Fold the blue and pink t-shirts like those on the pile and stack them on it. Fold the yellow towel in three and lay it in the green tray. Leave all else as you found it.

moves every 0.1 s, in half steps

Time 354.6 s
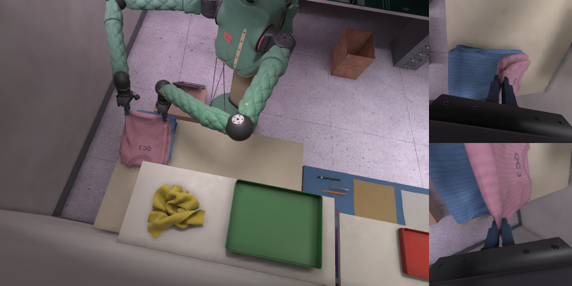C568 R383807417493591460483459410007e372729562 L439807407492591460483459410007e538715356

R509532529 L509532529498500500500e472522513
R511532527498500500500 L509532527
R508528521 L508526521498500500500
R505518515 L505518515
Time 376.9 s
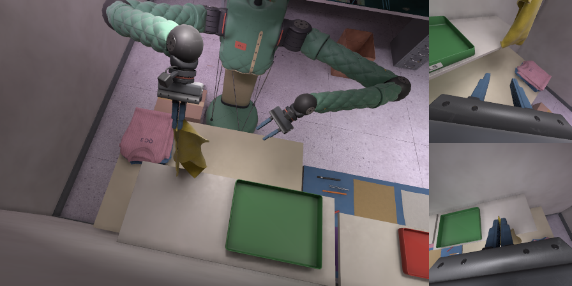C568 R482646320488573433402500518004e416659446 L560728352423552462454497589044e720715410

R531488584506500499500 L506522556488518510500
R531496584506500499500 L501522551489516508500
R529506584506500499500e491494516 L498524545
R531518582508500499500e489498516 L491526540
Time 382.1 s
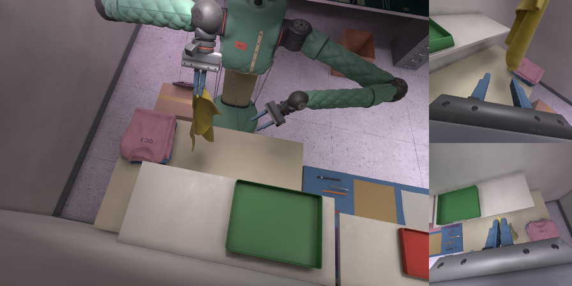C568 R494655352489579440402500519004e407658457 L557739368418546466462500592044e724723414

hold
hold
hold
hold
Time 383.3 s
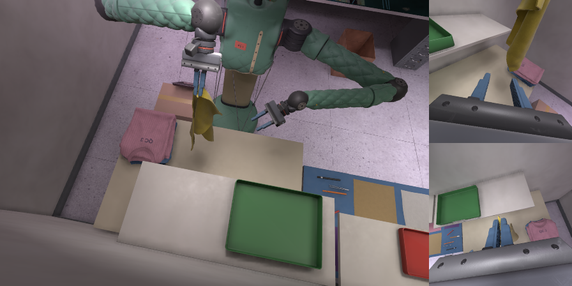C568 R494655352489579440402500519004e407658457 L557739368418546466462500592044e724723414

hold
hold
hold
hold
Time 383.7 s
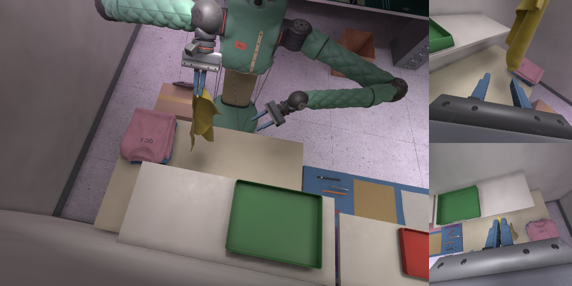C568 R494655352489579440402500519004e407658457 L557739368418546466462500592044e724723414

L496494501507498503506
L494492499515496505500
L491490497524492508500
L489490498530490511500e487496486
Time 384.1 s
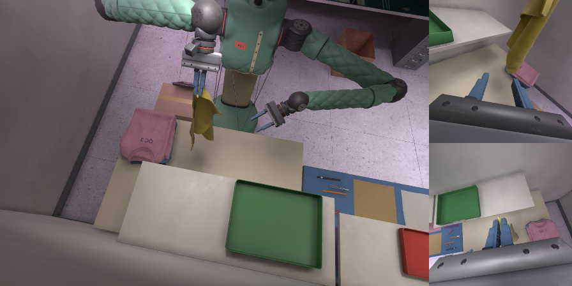C568 R494655352489579440402500519004e407658457 L556738367417546469459487590050e724723414

L489488496535488512500
L489488494537488512500
R497496505 L491488495535488512500
L489488496535488512500
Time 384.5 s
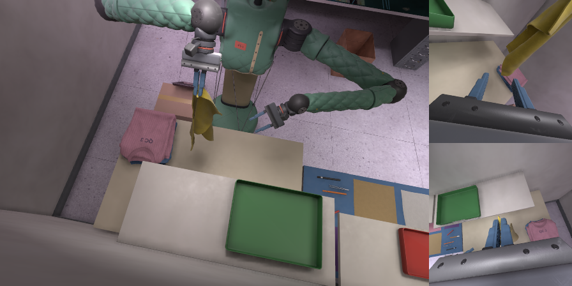C568 R494655352489579440402500519004e407658457 L554736365415546473454461579050e722722412

L489486496535486512500
L489486496535488512500
L489486496535488512500
L489486496535488512500
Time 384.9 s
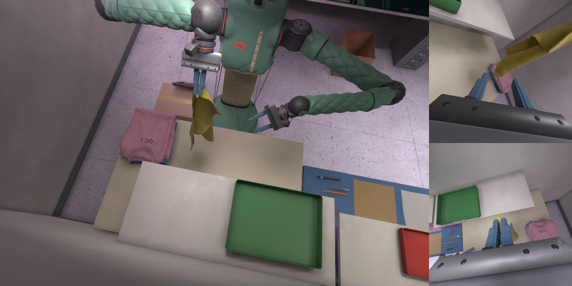C568 R494655352489579440402500519004e407658457 L552734364414545477452439563050e721723410

L489486496535488512500e487502486
L489486496537488512500e487500486
L489484496536488510500e485500484
L489486496536488510500e485502484
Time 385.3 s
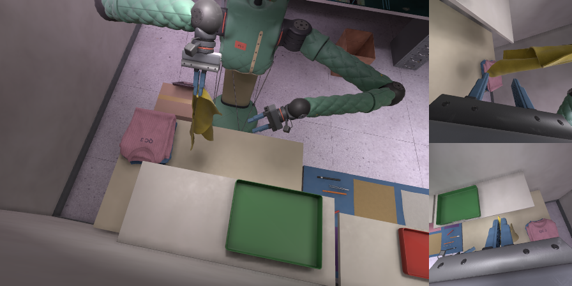C568 R494656352489579440402500519004e407658457 L551732362412543481453421540050e719723408

L489484496536490508500
L489484498536490508500
L489486498538490506500
L491484495536490506500
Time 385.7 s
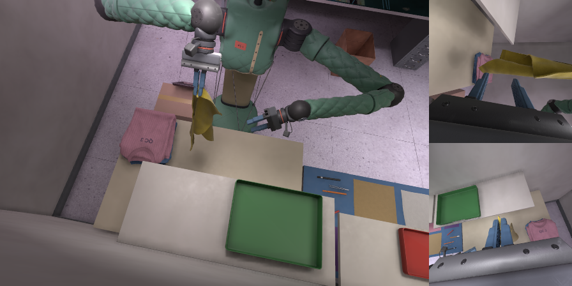C568 R494655352489579440402500519004e407658457 L549729361411543486455412514050e717722407

L491484495536490506500
L491484497538490508500e483502485
L489484498538490508500e483496485
L489484498538490506500
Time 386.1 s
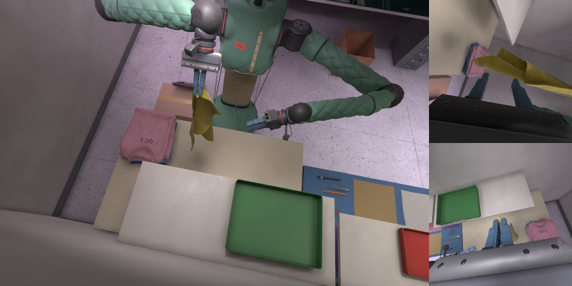C568 R494655352489579440402500519004e407658457 L547726359410542491460409487050e716721405

L489484498538490506500
L489486496536490506500
L489486496536490506500
L489486498538490506500
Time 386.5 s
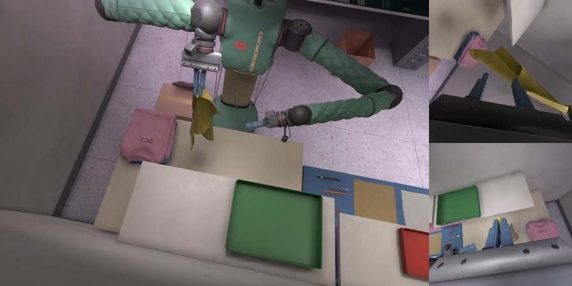C568 R494655352489579440402500519004e407658457 L546724358408540495465415461050e714721403

L489486498539492505500e485504484
L487486498539494503500e480502481
L487486498539496501500e476508478
L488488500539498501500e478510479
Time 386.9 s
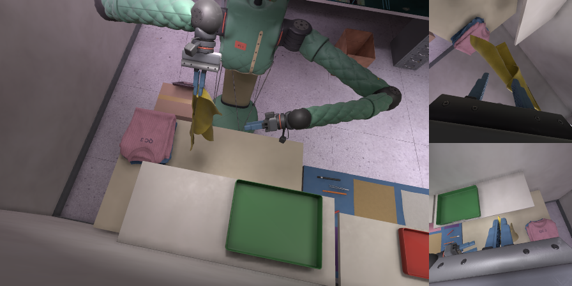C568 R494656352489579440402500519004e407658457 L544722357408538502469429437050e711721401

L488488500539498501500
L486488500539498501500
L486488500538500499500
R499498504 L486490500538500499500
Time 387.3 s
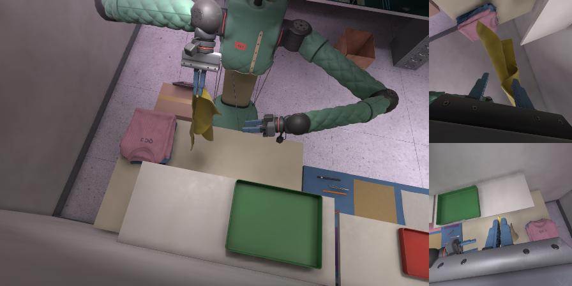C568 R494655352489579440402500519004e407658457 L541720356407536512470449419050e708722398

L486488498538498499500e474506478
L486488498539498501500e472504479
L486486498539498501500
L486488500539500501500e472532477
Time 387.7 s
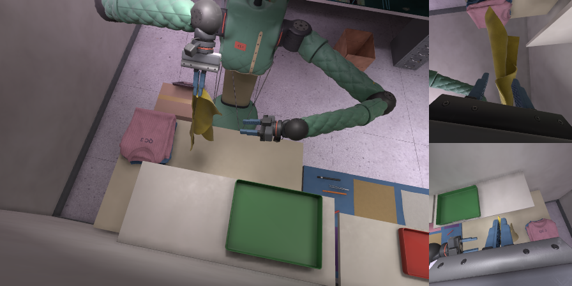C568 R494656352489579440402500519004e407658457 L538718355407531520471474408050e704722395

L484488501538500499500e467542473
Re504506487 L484492501536498500500e467550475
L488492500531498501500e472552480
L492490499523500502500e473550482
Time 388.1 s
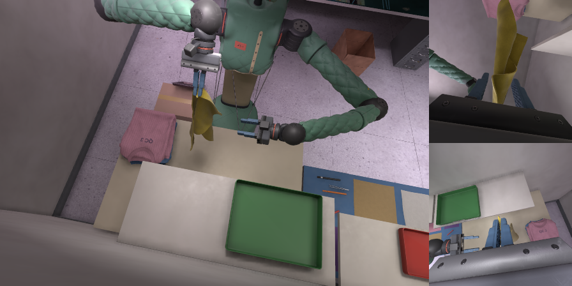C568 R494656351489579440402500519004e407658457 L536717355407525526472497404050e700730391

L494494503512500500500e477534486
hold
hold
hold
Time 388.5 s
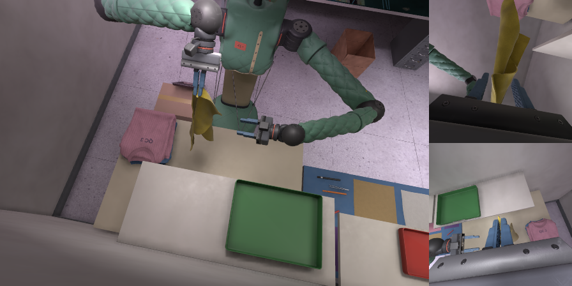C568 R494655352489579440402500519004e407658457 L535717355407524527472500404050e698733390

hold
hold
L500498502
L502498502
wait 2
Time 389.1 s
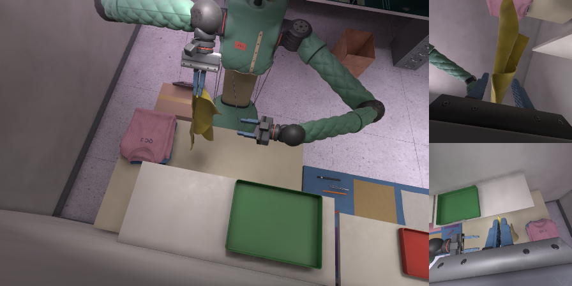C568 R494656352489579440402500519004e407658457 L536717355407524527472500404050e699733391

hold
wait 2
L493490507504500501490
L486480511510500500500
L474472515516500499500e468508479
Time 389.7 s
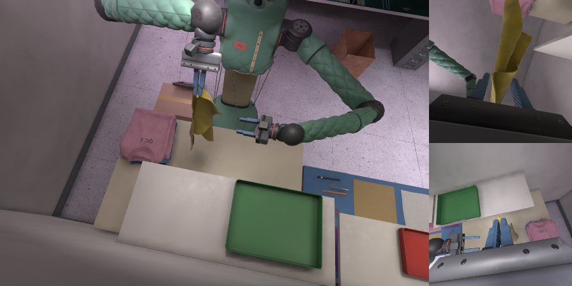C568 R494656352489579440402500519004e407658457 L535715355407523528472503404047e698733390

L469468518522500498500e459516475
L463470521526498497500e452526472
L461470521526498497500e455528473
L457476524526498499500e453522474
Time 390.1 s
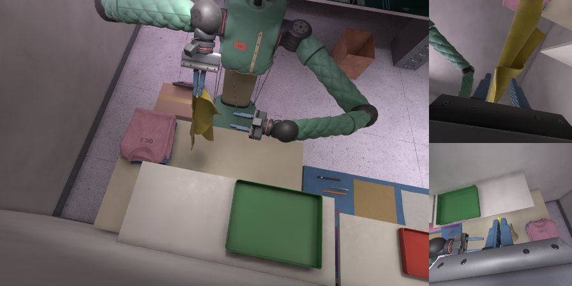C568 R494656352489579440402500519004e407659457 L526709359407519531473522406040e691736386

L457482522526500499500e453526476
L455492524518500499500e451534476
L455496520
L453500520
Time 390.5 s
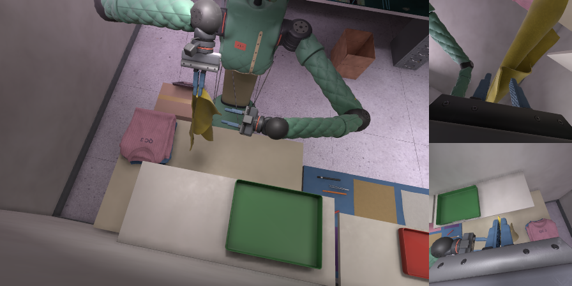C568 R494656352489579440402500519004e407658457 L517708363407516533474532409040e683739382

L456504518
L464506516
L476506512
L487502508
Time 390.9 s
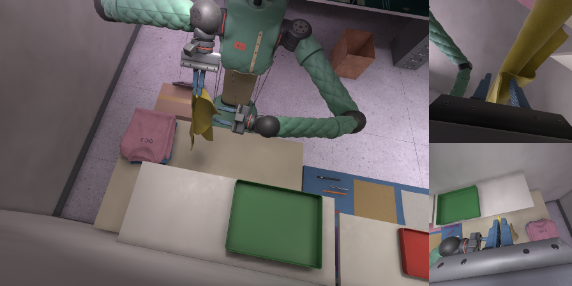C568 R494656352489579440402500519004e407658457 L510709365407516533473532409040e677740379

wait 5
L502496502
hold
hold
hold
hold
L501498504500500500460
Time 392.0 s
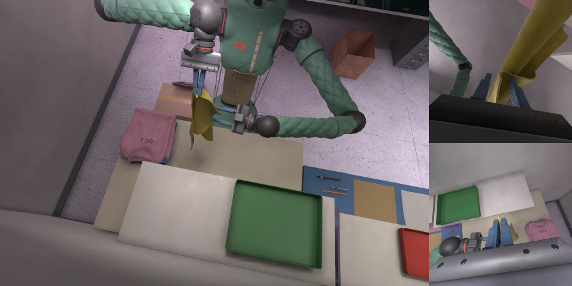C568 R494656352489579440402500519004e407658457 L510709365407516533473532409040e677740379

hold
hold
hold
hold
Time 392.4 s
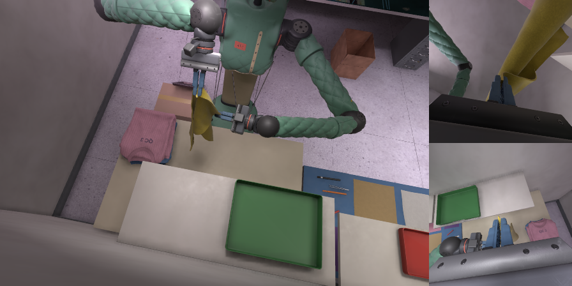C568 R494656352489579440402500519004e407658457 L510709365407516533473532409003e677740379

hold
hold
hold
hold
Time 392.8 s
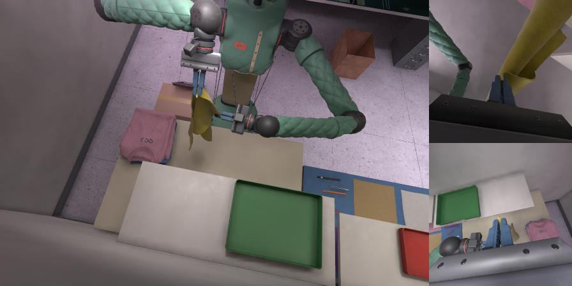C568 R494656352489579440402500519004e407658457 L510709365407516533473532409003e677740379

hold
hold
hold
hold
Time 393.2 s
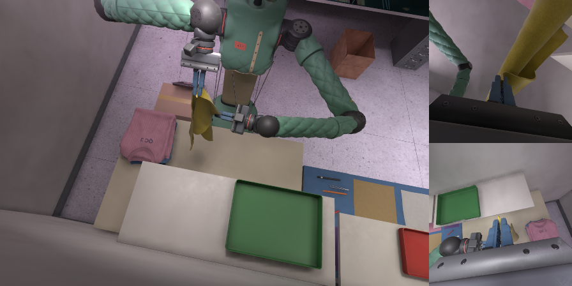C568 R494656352489579440402500519004e407658457 L510709365407516533473532409003e677740379

R504500501500502500500 L512498498497500496500
R508506499500506500500 L523500492494500491500e509482503
R511514494502510500500 L536502486491500483500e517464505
R515518491502512500500 L546504482488502478500e519458507
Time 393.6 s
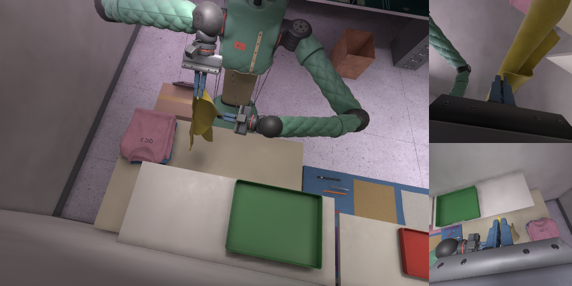C568 R495657351487579440402501522004e408658456 L514710363408523532475531408003e680735380

R515522491502512500500 L551506479488502476500
R513524492502514500500 L551506479488502476500
R511530492502514500500 L551510479487500474500
R511530494502512500500 L549510477488500476500e514462508
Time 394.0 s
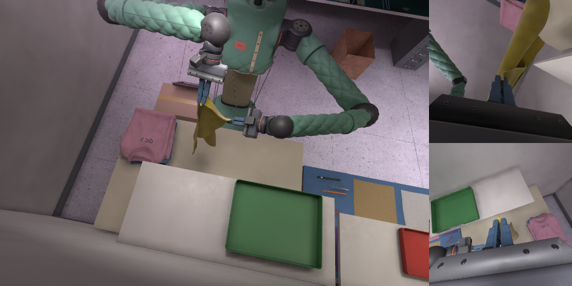C568 R497663348482580443405501531004e411657453 L525712359414540531479527406003e686727382

R511534494502512498500 L549510477486502476500
R509534494504514497500 L551510479486502476500
R509538492504514499500 L551512477485502474500
R509538494502514500500e520508474 L549510477487500474500
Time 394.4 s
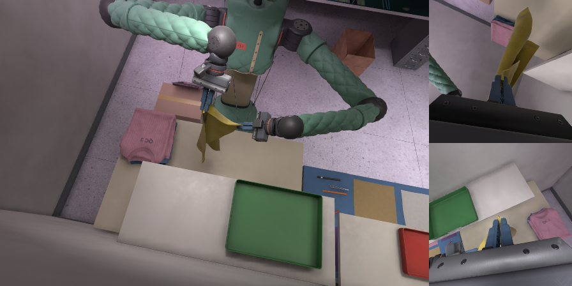C568 R500671346478582447408501540004e414658449 L535715353423557527482521404003e690719385

R511542494502514498500 L549510477488500476500e501468504
R510544496502514498500 L551508477486502476500
R510544496502512500500 L548506475486502476500
R511548496502514500500 L547508476487502474500
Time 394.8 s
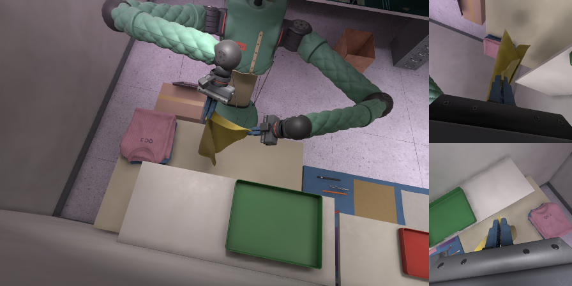C568 R502680344474582450412501548004e416659446 L546718348434572522484515402003e692713387

R513552496502514498500 L545506476488500476500
R515554495502514498500 L544508474486500476500e492472499
R515552495504512497500 L543508476486502476500
R516554497504512497500 L541506477485502474500
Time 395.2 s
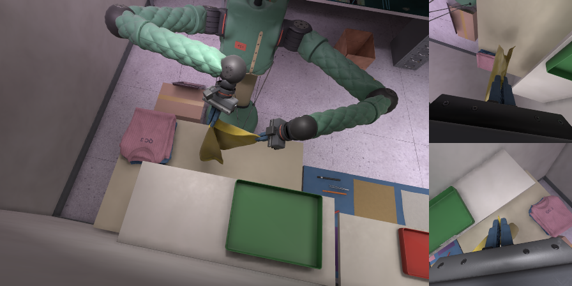C568 R505692343470584454417501556004e419662440 L555720342447583516485509402003e693707389

R516556497502514498500e524518463 L539506477485500474500
R517554495502514500500 L536506475487500474500
R521554494502514500500 L537508477488502476500
R523556494502514498500 L537510477488502476500
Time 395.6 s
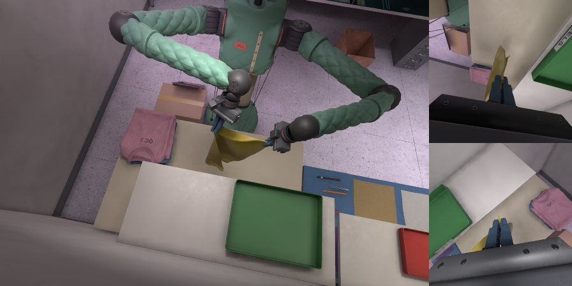C568 R510704341467585458423501564004e423664435 L564722336463592508485503401003e692703389

R523556494502512498500 L535510478486502476500
R523554494502512498500 L533510478486502476500e483480495
R524556496502514498500 L531512478486500476500
R525554494502514500500e537524457 L533512478485500474500
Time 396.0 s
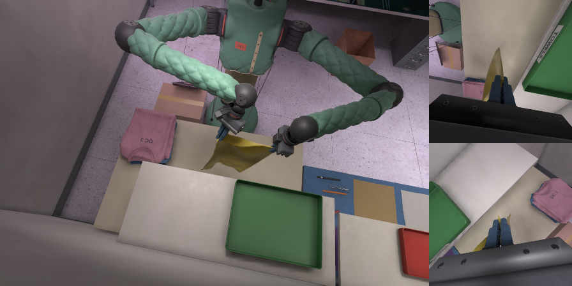C568 R515716339464586463429501570004e428669428 L571725331479598500484497401003e692698390

R525552494502514500500e537522459 L533514480486502476500
R527552493502512498500e537526459 L531514480488502476500
R521544494502510498500 L526514483488500480500
R515530495502508498500 L514508489491500485500
